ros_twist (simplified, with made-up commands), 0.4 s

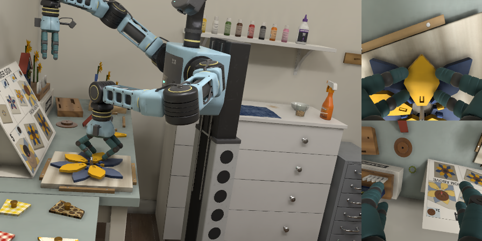R 545 -162 1152, 0 0 -100, 0 100 0, 112, tips 19 -66 131, 19 66 131, -19 66 131, -19 -66 131. L 401 188 872, -1 0 -100, -86 51 1, 33, tips 18 25 109, 19 -25 109, -19 -25 110, -19 25 110. Base. Camera 632 1396 1355, -37 -89 -26, -93 35 12

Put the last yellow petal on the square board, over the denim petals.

right_twist: {linear: {x: 0.000, y: 0.000, z: 0.000}, angular: {x: 0.00, y: 0.00, z: 0.00}}
right_gripper: {position: 0.112}
right_thumb: {thumb_x: 0.000, thumb_y: 0.000, thumb_z: 0.000}
right_index: {index_x: 0.000, index_y: 0.000, index_z: 0.000}
right_middle: {middle_x: 0.000, middle_y: 0.000, middle_z: 0.000}
right_ring: {ring_x: 0.000, ring_y: 0.000, ring_z: 0.000}
left_twist: {linear: {x: -0.034, y: -0.091, z: 0.094}, angular: {x: 0.00, y: 0.00, z: 0.60}}
left_gripper: {position: 0.041}
left_thumb: {thumb_x: 0.000, thumb_y: 0.004, thumb_z: 0.005}
left_index: {index_x: 0.000, index_y: -0.003, index_z: 0.004}
left_middle: {middle_x: 0.000, middle_y: -0.003, middle_z: 0.004}
left_ring: {ring_x: 0.000, ring_y: 0.003, ring_z: 0.004}
cmd_vel: {linear: {x: 0.000, y: 0.000}, angular: {z: 0.000}}
